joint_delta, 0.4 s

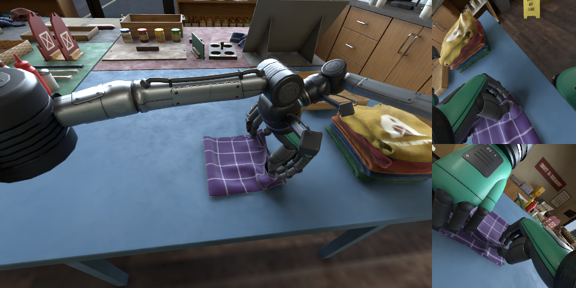R joints 101 54 -92 78 144 -68 -83, 570 -176 35, 0 31 -95, -4 95 31, 10, tips 15 36 124, 21 60 125, 4 60 125, -13 60 122, -28 61 110. L joints 106 0 -89 82 93 -68 -6, 436 -183 36, -2 24 -97, -3 97 24, 11, tips 15 -35 123, 21 -61 125, 4 -62 125, -13 -60 122, -28 -62 109. Torso joints 139. Base. Head -6 30. Camera 206 -9 376, 70 -9 -71, -10 -99 3

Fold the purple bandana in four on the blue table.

R525509485499449478522517t500492501i500506500m500506500r500507500l500507499 L487479502474497545495516t500509501i500494500m500495500r500493500l501493500 T501 B500500500
